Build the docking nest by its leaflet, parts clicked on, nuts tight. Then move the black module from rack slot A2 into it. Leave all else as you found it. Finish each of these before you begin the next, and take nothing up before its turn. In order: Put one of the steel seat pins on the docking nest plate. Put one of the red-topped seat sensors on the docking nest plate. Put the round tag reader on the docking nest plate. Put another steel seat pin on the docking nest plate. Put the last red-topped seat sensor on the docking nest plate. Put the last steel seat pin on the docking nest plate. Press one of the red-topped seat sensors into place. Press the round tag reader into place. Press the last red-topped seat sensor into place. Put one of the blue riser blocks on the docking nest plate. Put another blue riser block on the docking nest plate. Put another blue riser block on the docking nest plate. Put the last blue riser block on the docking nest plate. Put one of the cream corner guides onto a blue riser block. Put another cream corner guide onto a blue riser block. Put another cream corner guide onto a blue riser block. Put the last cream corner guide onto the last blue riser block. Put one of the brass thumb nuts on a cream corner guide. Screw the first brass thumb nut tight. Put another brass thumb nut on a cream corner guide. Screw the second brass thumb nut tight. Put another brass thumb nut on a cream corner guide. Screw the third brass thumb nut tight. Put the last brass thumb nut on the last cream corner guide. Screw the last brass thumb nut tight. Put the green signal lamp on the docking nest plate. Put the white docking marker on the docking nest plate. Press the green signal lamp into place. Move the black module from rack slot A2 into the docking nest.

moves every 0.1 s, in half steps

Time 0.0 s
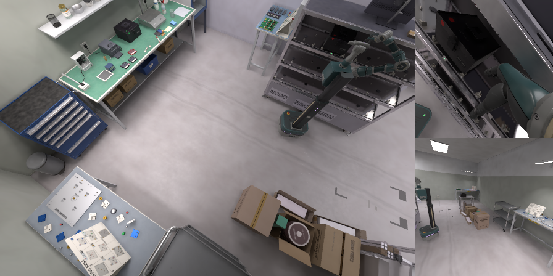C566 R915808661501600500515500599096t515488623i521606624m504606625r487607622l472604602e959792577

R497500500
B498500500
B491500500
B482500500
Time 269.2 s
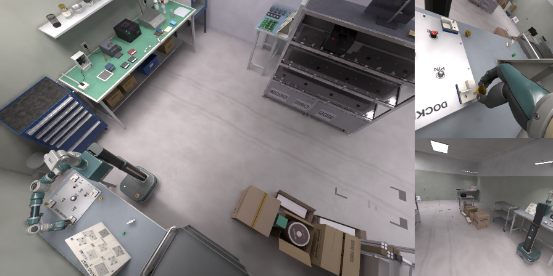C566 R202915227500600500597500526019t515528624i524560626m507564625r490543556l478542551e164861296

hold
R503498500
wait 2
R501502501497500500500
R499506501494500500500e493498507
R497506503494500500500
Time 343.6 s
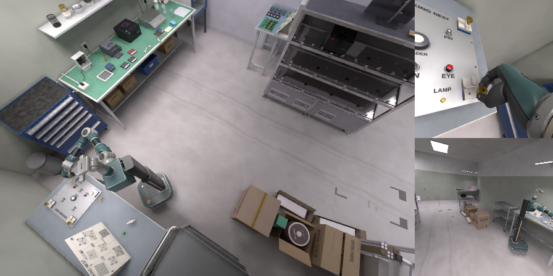C566 R174920331501600500408500462016t515530624i522559625m507563625r490543556l478542551e235851412

R500498503501548501500
R499498504501536501500i499483493m498479490
R499498504501520501500
hold
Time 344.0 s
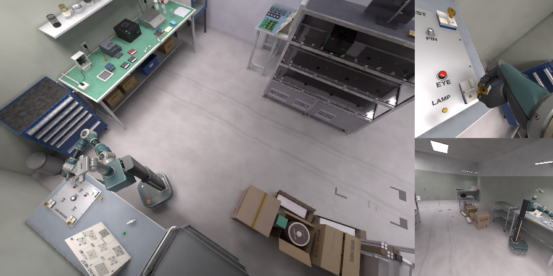C566 R173920331500600500402500481015t513530624i524557625m504564626r490543556l478542551e233853409

hold
hold
R500496503501524499500
R500498503501546499500e479502476
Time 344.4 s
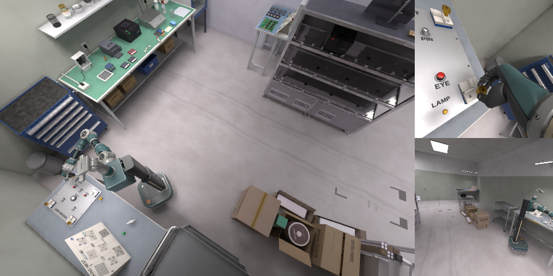C566 R173920331501600500400501491014t513530624i526557625m503562625r490543556l478542551e233854408

R500498503501554501500
R500496503501546501500
R502496504501528501500t511536483m502479489
hold
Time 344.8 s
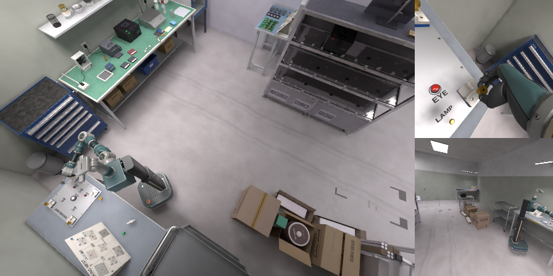C566 R173920331500600500401500516014t510531624i526556625m506564626r490543556l478542551e229855403

Rt514536484
R500498503501502499500
hold
hold
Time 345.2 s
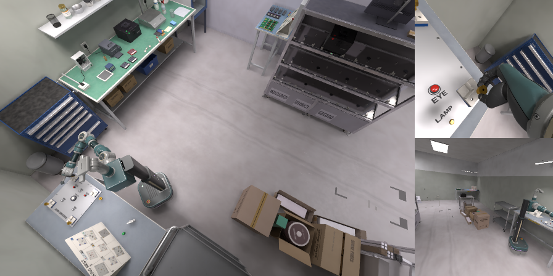C566 R173920331500600500401500516015t510531624i526556625m507564626r490543556l478542551e228855403

R500498503500524500500t515536483
R500498503500546500500
R500498503503554500500
R503498505503546500500t507533484m497476487
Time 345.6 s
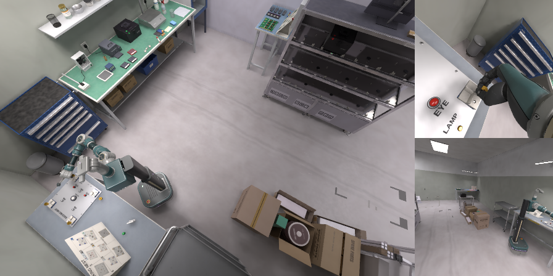C566 R173920330500600499408500538003t524540622i524552623m508564625r490543556l478542551e225857398

R506496508501528499500t498525488i496487494m497472486
Rt494521489m497481492
R516496501501502499500t493517491
Rt493518490i495485493m497483491
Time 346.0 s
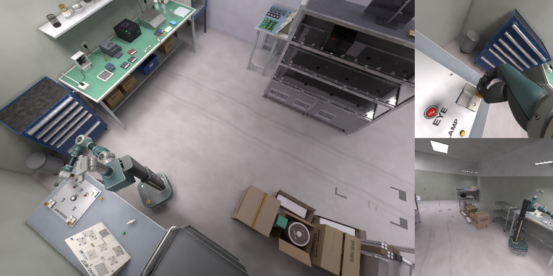C566 R171920332499600500414499550000t528550618i526554624m510558625r490543556l478542551e224858396

Rt493519490i494483493m495482491
Rt493514493i494486494m495484492r499500501l500500501
Rt489497502i495497498m496496497r499499502l501499503
Rt489475506i497513500m497511499r500499505l501498507
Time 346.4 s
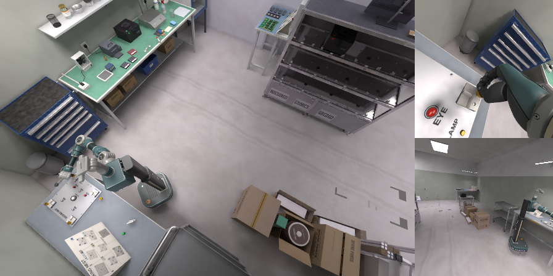C566 R172919332499600500414499550000t528550618i525557626m509559626r490543557l478541552e224858396

Rt488467507i499519500m499517500r500498505l500498505
Rt486463506m500517500l500499503
Rt485467503m499510500r500500502l500500502
Rt495489500i500503500m498502500r500500502
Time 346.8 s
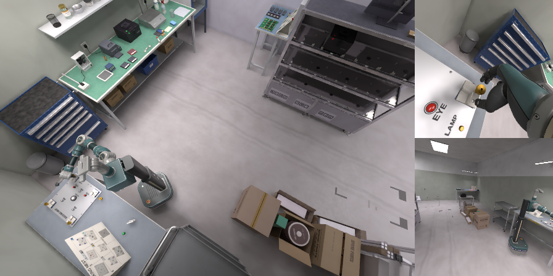C566 R173919332500600500413500550050t513512624i524575626m507578625r490541562l478539558e224858396

Rt500501500m499499500r500500502
Rt503506500r500500502l501500501
Rt502505500r500500502
Rl501500501
Rr500499501
Rr500499501
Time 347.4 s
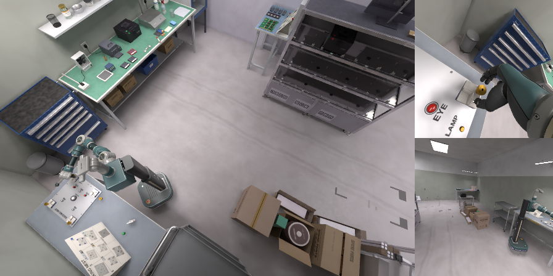C566 R173919332500600500413500550045t515517624i524576626m506577625r490541565l479539559e224858396

R503496500
R503482497
R505460494
R509450484500492500500
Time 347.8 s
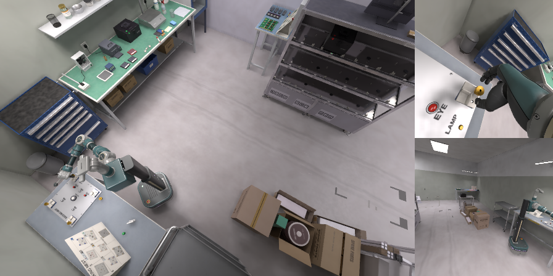C566 R173916331500600500413500550045t515517624i524576626m506577625r490540566l479539559e224857396

R517458472500478500500
R519474464500462500500
R519484466500448500500
R521490465500438500500e514486526
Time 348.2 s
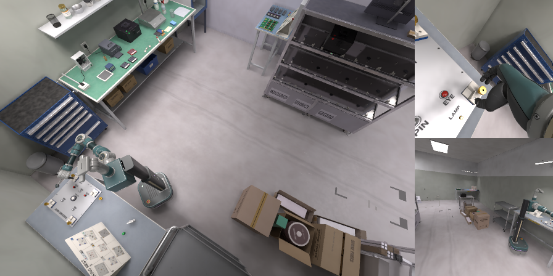C566 R176910325500600500404500528045t515517624i524576626m506577625r490540566l479539559e225855397

R525494458500436500500e511486521
R528498447500436500500
R530498443500436500500
R531498445497434500500
